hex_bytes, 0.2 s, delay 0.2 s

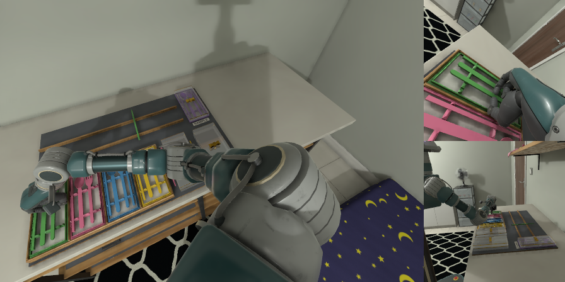R -506 581 144, -11 99 -2, -91 -11 -39, 0, tips 17 35 106, 19 55 108, 7 45 65, -10 41 58, -22 41 52. Base. Head -56 55. Camera 609, 0 82 57, 100 0 0

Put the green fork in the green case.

7FE800804800800800FFF8007F580C8017F87F480080080080580E7F0800800800800800800800800
